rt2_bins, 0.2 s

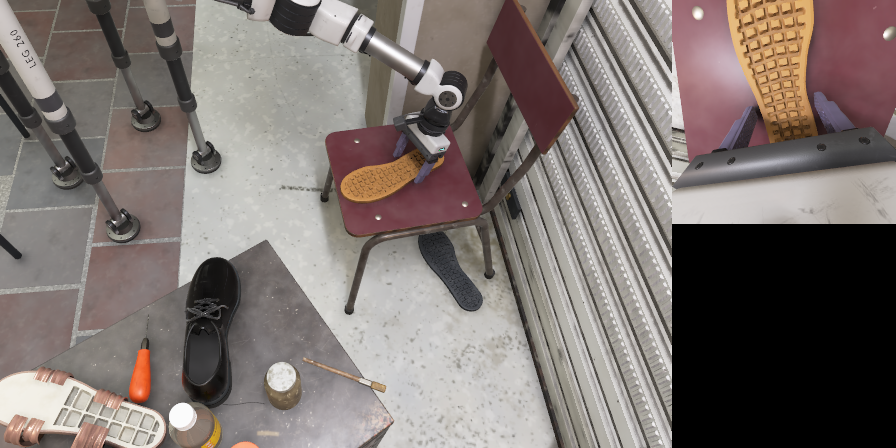R 761 319 379, -10 -28 -95, -94 34 0, 80. Camera 1094 -413 1388, -31 42 -86, 77 63 3

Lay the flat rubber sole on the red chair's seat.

0 128 125 157 128 128 129 69
